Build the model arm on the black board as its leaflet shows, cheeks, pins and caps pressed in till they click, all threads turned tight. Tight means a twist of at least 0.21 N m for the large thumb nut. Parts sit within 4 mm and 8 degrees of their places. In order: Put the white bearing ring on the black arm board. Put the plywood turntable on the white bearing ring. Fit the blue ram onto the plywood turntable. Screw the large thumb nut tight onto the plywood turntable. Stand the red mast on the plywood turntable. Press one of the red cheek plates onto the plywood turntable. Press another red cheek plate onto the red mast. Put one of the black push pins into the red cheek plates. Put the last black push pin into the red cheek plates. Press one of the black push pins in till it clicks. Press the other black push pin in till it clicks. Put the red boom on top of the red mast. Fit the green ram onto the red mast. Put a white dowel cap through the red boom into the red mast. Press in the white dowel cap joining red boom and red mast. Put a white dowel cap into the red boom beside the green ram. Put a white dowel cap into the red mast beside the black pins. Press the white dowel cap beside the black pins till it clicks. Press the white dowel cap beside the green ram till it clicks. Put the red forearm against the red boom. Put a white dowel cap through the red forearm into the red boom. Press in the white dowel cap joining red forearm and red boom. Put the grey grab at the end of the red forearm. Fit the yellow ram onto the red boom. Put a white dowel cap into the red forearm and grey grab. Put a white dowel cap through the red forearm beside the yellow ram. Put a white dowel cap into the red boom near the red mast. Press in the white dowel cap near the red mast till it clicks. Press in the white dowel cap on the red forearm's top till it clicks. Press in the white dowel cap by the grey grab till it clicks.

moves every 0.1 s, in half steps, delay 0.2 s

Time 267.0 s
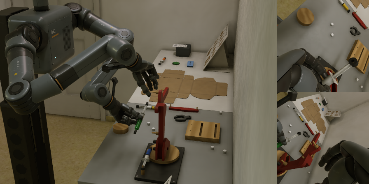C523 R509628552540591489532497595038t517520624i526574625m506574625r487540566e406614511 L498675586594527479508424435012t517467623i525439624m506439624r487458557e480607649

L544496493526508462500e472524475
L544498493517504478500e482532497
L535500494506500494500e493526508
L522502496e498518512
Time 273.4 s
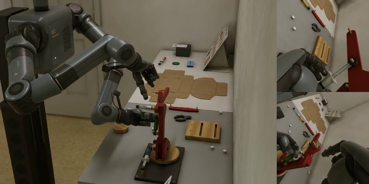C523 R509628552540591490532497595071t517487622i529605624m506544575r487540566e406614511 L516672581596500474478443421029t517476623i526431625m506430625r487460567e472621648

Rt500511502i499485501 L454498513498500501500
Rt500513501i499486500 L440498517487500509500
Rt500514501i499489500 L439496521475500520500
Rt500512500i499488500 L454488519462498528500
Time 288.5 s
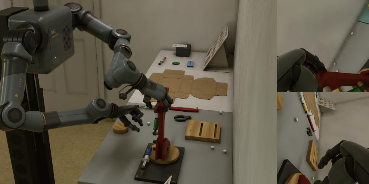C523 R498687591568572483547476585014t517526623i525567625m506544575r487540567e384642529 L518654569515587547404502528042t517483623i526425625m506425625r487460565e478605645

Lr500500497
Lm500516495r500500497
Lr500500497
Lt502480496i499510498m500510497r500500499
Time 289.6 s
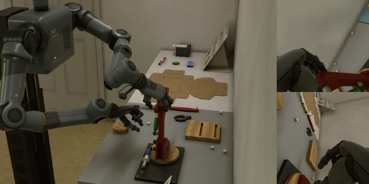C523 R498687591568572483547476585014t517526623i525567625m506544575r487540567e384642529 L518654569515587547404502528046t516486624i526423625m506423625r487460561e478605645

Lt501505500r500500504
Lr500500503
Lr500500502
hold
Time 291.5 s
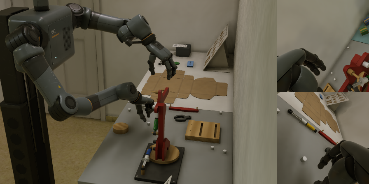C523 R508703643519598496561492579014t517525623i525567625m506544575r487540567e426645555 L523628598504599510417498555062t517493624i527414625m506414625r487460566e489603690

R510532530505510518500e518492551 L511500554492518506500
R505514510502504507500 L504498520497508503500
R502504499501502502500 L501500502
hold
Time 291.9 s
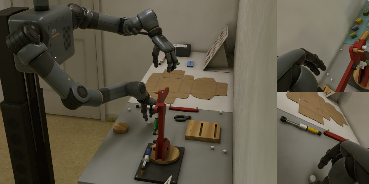C523 R511711655499600500569501573014t517525623i525567625m506544575r487540567e435643574 L526627615500600500428500569062t517493624i527414625m506414625r487460566e482605714

R500500500
R499500502501500498500
hold
Rt500501500i500498500
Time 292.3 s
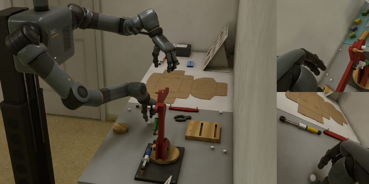C523 R511711655499600500569501572014t517525623i525567625m506544575r487540567e435643575 L526628615499600500428499570062t517493624i527414625m506414625r487460566e481605714

R499512498t500502500i500497499
R498528499t499500500i500499500
R499534502t500501500
R500530500t500501500
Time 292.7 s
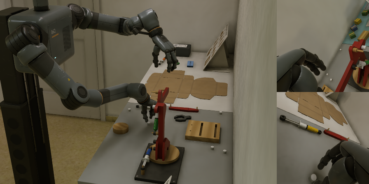C523 R511714655499600500569500572012t517526623i525565625m506544575r487540567e435643576 L526628615499600500428499570062t517493624i527414625m506414625r487460566e481605714

R500520500
hold
hold
hold
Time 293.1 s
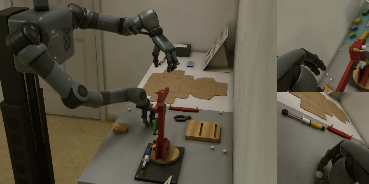C523 R511718655499600500569500572012t517527623i525566625m506544575r487540567e434643578 L526628615499600500428499569062t517493624i527414625m506414625r487460566e481605714

R501502498i500498500
Rt500504500i500494500
hold
R500500500t500504500i500494499
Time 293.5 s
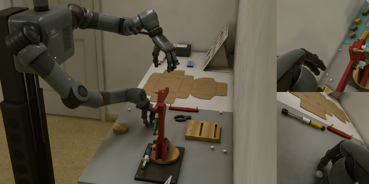C523 R511718655499600500569500572010t517527623i525564625m506544575r487540567e434643578 L526627615499600500428499569062t517493624i527414625m506414625r487460566e481605714

Rt500504500i500494499
Rt500504500i500494500
Rt500502499i500497499
Rt501506498i500494497m500500497r500500498
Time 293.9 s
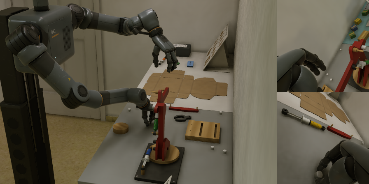C523 R511718655499600500569500572005t517531624i525559625m506544575r487540567e434643578 L526628615499600500428499569062t517493624i527414625m506414625r487460566e481605714

Rr500500497
Rt501508498i499493498m500500497
Rm500500497r500500497
Rm500500497r500500497
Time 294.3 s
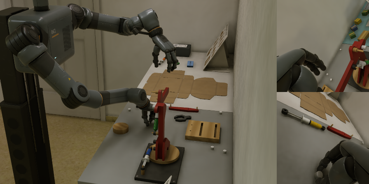C523 R511719655499600500569500572003t516531623i525558624m506544572r487540564e434643578 L526628615499600500428499569062t517493624i527414625m506414625r487460566e481605714

R500494500t502507499m500500497
R500476500m500500497r500500497
R499454496499500496500
R491430483492494479500m500500497r500501498
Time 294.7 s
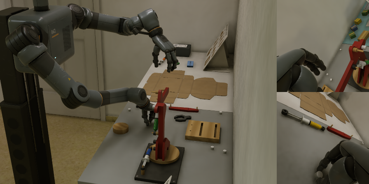C523 R511717655499600500569500572003t516532623i524558625m506544568r487540561e434643578 L526628615499600500428499569062t517493624i527414625m506414625r487460566e481605714

R480414464483490461500
R469414444475488453500 L498498499
R465422429468488446500m500501500r500501499
R465430418465488445500e453500414
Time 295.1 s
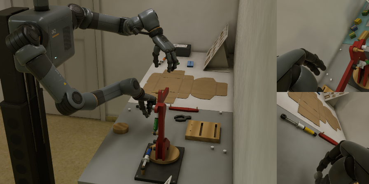C523 R509701649520598492565493576003t516532624i525558625m506544565r487541559e430645567 L526628615499600500428499569062t517493624i527414625m506414625r487460566e481605715

R466432414464490447500e454492417
R468428413464492447500e449486421
R471426411467494444500e444480422
R473422410474492442500e441472419
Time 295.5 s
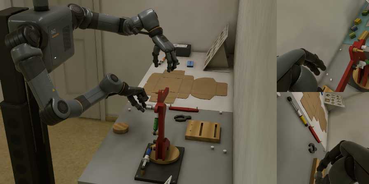C523 R503684630558577473555488583004t516532624i525558625m506545565r487542558e420646548 L526627615499600500428499570062t517493624i527414625m506414625r487460566e481605715

R480422410480490442500e437464418
R492424412485488441500e440452423
R504432413485488439500e457442430
R531456426487488446500e494446452
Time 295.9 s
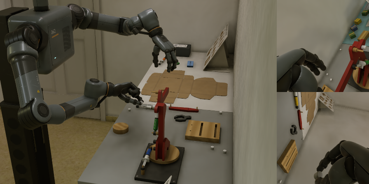C523 R499662608588533467540480589004t516532624i525558625m506545565r487542558e403637526 L526627615499600500428499570062t517493624i527414625m506414625r487460566e481605715

R558476442488490457500
R559490464493494475500
R543498484497498491500
R523498494
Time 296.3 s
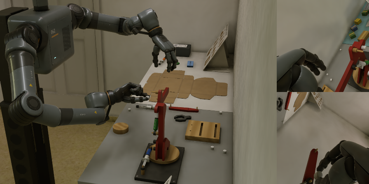C523 R509654596596501473527476593004t516532624i525558625m506545565r487542558e406628519 L526627615499600500428499569062t517493624i527414625m506414625r487460566e481605715

R507498498
R501500498
hold
hold
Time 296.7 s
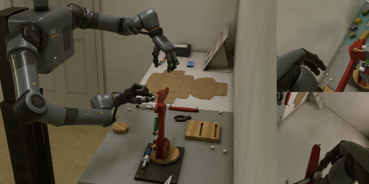C523 R512654595596500473527476593004t516532624i525558625m506545565r487542558e408628520 L526627615499600500428499569062t517493624i527414625m506414625r487460566e481605715

R502500501
Rt503507498
R502498501499500502500
R504500499501500502500
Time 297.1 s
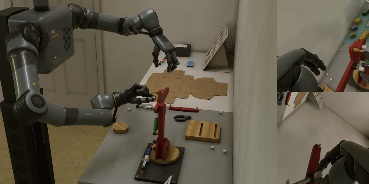C523 R512654595596500473527476593004t516532624i525558625m506545565r487542558e408628520 L526627615499600500428499569062t517493624i527414625m506414625r487460566e481605715

R507500498
R507500498
R504500499
R504498499
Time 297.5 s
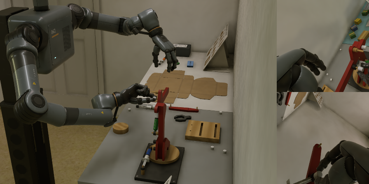C523 R513654594596502473527476593004t517532623i525558625m506545565r487542558e408628520 L526627615499600500428499569062t517493624i527414625m506414625r487460566e481605715

R504498499
R504500499
R504500499
R504500499
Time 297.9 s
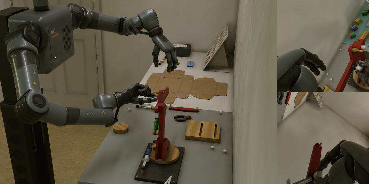C523 R514654594596501473527476593004t517532623i525558625m506545565r487542558e409628520 L526627615499600500428499569062t517493624i527414625m506414625r487460566e481605715

R502500499
hold
hold
Rt501503499i500496499
Rt499500500i500499500
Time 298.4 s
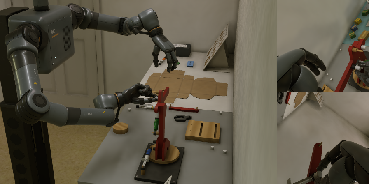C523 R515654594596501473527476593004t517532623i525558625m506545565r487542558e409628520 L526627615499600500428499569062t517493624i527414625m506414625r487460566e481605715

Rt500499500i500501500
Rt500498500i500502500
Ri500502500
Rt500497500i500503500
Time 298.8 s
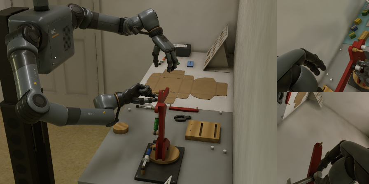C523 R515654594596502473527476593006t517530624i525560625m506545565r487542558e409628520 L526627615499600500428499569062t517493624i527414625m506414625r487460566e481605715

Rt500496500i500506500m500499504r500499503
Rt500498500m500500506r500499505
Rt500499500m500499507r500499506
Rm500500505r500499505
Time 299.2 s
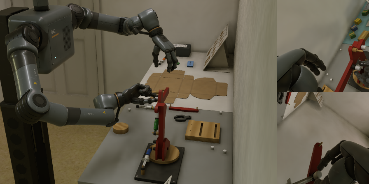C523 R515654594596502473527476593012t517526624i525565625m506544569r487541561e409628520 L526627615499600500428499569062t517493624i527414625m506414625r487460566e481605715

Rm500500503r500500504
Rm500500502
hold
hold
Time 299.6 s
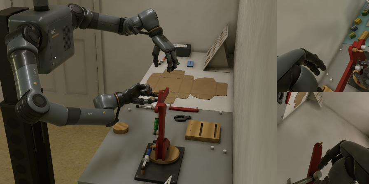C523 R515654594596502473527476593013t517526624i525567625m506544575r487541566e409628520 L526627615499600500428499569062t517493624i527414625m506414625r487460566e481605715

Li500499500m500501499
Lt500504500i501494500m500513495
Lt500512500i501487500m500530481
Lt500517499i502484499m500537464
Lt500516498i501487498m500527461
hold
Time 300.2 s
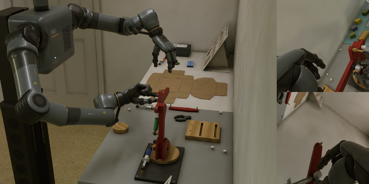C523 R515654594596502473527476593013t517526624i525567625m506544575r487541566e409628520 L526627615499600500428499569064t517504624i528402625m506444606r487460566e481605715

hold
Li500499500m500501494
Lm500500495
R489500503 L495508509499504502500t500495502i499511502
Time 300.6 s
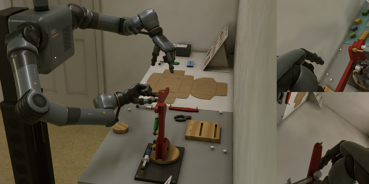C523 R515654594596502473527476593013t517526624i525567625m506544575r487541566e409628520 L526627615499600500428499569070t517512622i529395623m506456580r487460566e481605715

R466500508 L486524525498512501500t500489502i498517502
R441496507501500509500 L474540544494522505500
R419492498504498522500 L460550561491532510500t500489500i499510499
R425490464508498536500e436440451 L453550571486538510500t500490500i499509500
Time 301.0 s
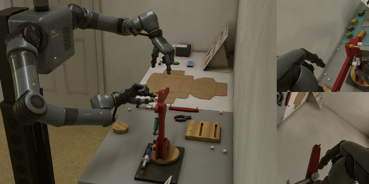C523 R508654595596505473528476593013t517526624i525567625m506544575r487541566e404628519 L523633620497600498435499576054t517504624i528410626m506456575r487460566e477607721

R453490416512496550500e442392438 L447548576483538509500t500490500i499510500
R481496383512494556500e449362440 L445546577484538505500t500489500i499512500
R499502374510494557500e457372462 L447546576485536502500t500490500i499511500
R509506388507494550500e457430485 L454542569489530501500t500491500i499511500
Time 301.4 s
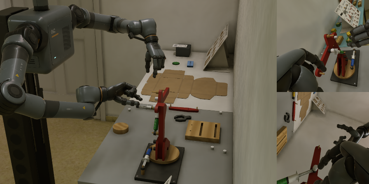C523 R496654580589539478532480593013t517526624i525567625m506544575r487541566e391606507 L511643636490599488459506591036t517492624i526422625m506456575r487460566e460606740

R513514410505496539500e455508503 L464536556494522500500t500492500i500506500
R512520420500498534500e468538509 L473532546494518498500t500492500i500504500
R513520424501496532500e492524506 L474532542496518499500t500499500i500502500
R523528411503496539500 L471544554499522498500t500496499i499508498m500500499r500500499
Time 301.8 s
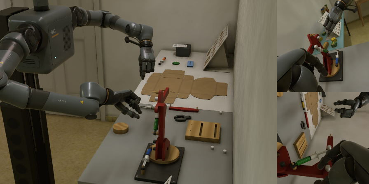C523 R497657561575564483533487593013t517526624i525567625m506544575r487541566e384600505 L504650648489598484474513596022t517482624i525431625m506456575r487460566e450602747

R536536398505496545500 L467558567498526493500t500499500i500500499m500500499r500500501
R535532408505496544500 L466566571500526492500t500497499i500501499r500500501
R525524432506496535500 L468568570502526492500t500489498i499507498m500500498r500500499
R513514458504498522500 L471572568504528493500t501481496i498517495m500500497r500500497
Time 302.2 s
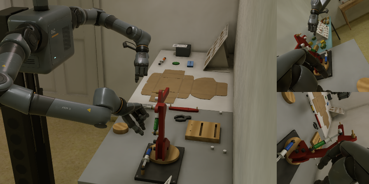C523 R503665539549586488532495595013t517526624i525567625m506544575r487541566e392605507 L496663663491598484494516599017t517478624i525434624m506456574r487460567e438600753

R503504482 L473574567506526494500t502479494i499520493m500500497
R499500496 L476576564507526492500t500506502i501490503m500500502r500500501
L477580560509526492500
R500500500499500502500 L482582557511526493500t499512503
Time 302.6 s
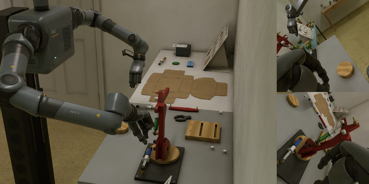C523 R505667533541591490532496595013t517526624i525567625m506544575r487541566e397606507 L490679678494599488515512598000t518463620i524448621m506456572r487460565e432603753

L485584554511526493500m500500501
L489586549510526495500i500498500
L491586543510526495500
L492572531509522497500
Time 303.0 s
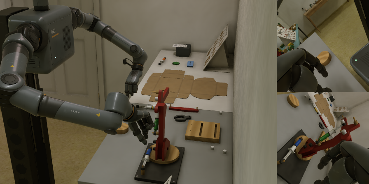C523 R505668533540591490532496595013t517526624i525567625m506544575r487541566e397606507 L486699690497600496535505594013t517474623i525433625m506456575r487460566e432610751

L495554522507518498500
L498530512504512499500
L499512504502504499500
hold
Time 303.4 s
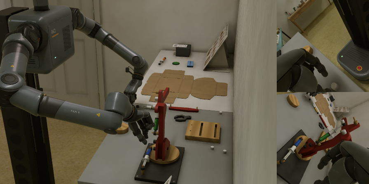C523 R505668533540591490532496595013t517526624i525567625m506544575r487541566e397606507 L485711696499600501548500588014t517475623i525432625m506456575r487460566e434617748

hold
L500500500500500500500
hold
L500502500t500498500i500502500
L499514498t500495499i499505499
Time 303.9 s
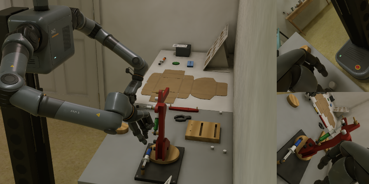C523 R505668533540591490532496595013t517526624i525567625m506544575r487541566e397606507 L485712696500600501548499588014t517475623i525432625m506456575r487460566e434617748

L497528495t500499500i500501500
L497532497t500495499i499506498m500500499
L498528499t500501501i500499501m500500501
L500516500t500497499i500504499m500500499
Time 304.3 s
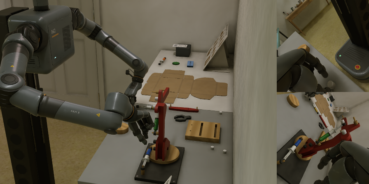C523 R505668533540591490532496595013t517526624i525567625m506544575r487541566e397606507 L485716695499600501548499588010t517472623i525435625m506456575r487460566e434620746

Lt500503501i500497501m500500501
hold
hold
Lt500501500
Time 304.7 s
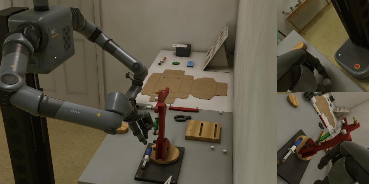C523 R505668533540591490532496595013t517526624i525567625m506544575r487541566e397606507 L485719695499600501548499588008t517471623i525437624m506456575r487460566e434622745

Lt500497500i500502500
L500502500t500494500i500505500
Lt500495500
Lt500495500i500505500
L502500501t500496500i500506500
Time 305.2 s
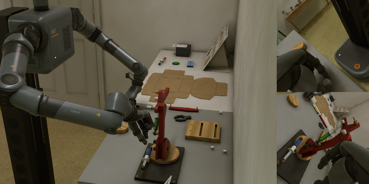C523 R505668533540591490532496595013t517526624i525567625m506544575r487541566e397606507 L485719695499600501548499588006t517469624i525437625m506456575r487460566e434622745

Lt500499499i500502499
Lt501495498i500506497m500500498r500500499
R500500500 L499500502t501494498i500506497m500500497r500500497
Lt501493498
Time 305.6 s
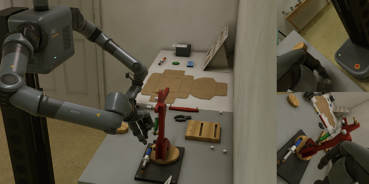C523 R505668533540591490532496595013t517526624i525567625m506544575r487541566e397606507 L485719695499600501548499588004t517468624i525440625m506456575r487460566e434622745

Lm500500497r500500497
Lm500500497r500500497
Lm500500497
Lm500500497r500500497
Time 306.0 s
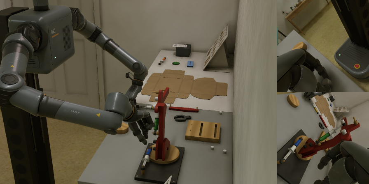C523 R505668533540591490532496595013t517526624i525567625m506544575r487541566e397606507 L485718695500600501548499588002t516467623i525440624m506456571r487460563e434622746

L500498500
L500480500m500500497r500499498
L499458498501502498500
L498444479498514485500e497458522
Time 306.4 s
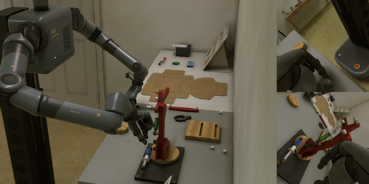C523 R505668533540591490532496595013t517526624i525567625m506544575r487541566e397606507 L485718695499600501548499588002t516467623i525440624m506456568r487460560e434620746

L500440454499530468500m500500498r500499499e495456522
L501448423502538459500
L503460396505540456500
L503470382508538454500
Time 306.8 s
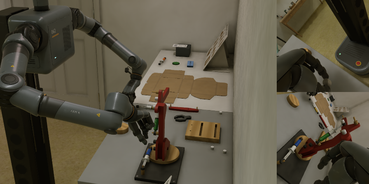C523 R505668533540591490532496595013t517526624i525567625m506544575r487541566e397606507 L485707690512599501557493582002t516467623i525440624m506456566r487459559e433613750

L504474378510536455500
L500476377512536455500
L498478376514534456500e528580437
L498480378516532455500e530582421
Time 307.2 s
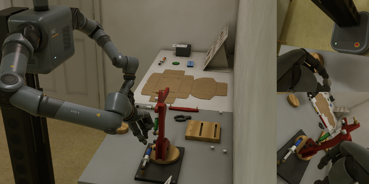C523 R505668533540591490532496595013t517526624i525567625m506544575r487541566e397606507 L487699662548588497572462558002t516467623i525440624m506456565r487458558e438623743

L496480375518532455500e536576409
L496482377520532456500e541564400
L494484377520530454500e544554390
L496484377521528452500e545542382
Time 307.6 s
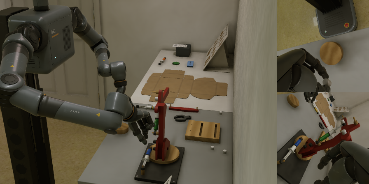C523 R505667533540591490532496595013t517526624i525567625m506544575r487541566e397606507 L487694634573568491566433533002t516467623i525440624m506456565r487458558e447640723

L496484377523526453500e541530374
L498486378524524455500
L504488378524522455500
L518490382525520451500
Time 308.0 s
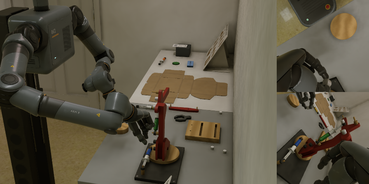C523 R505668533540591490532496595013t517526624i525567625m506544575r487541566e397606507 L487689606590540483542410507002t516467623i525440624m506456565r487458558e456647695

L533492387526516449500
L554498408524512455500
L569500431519508464500
L564502461510504480500t503494499
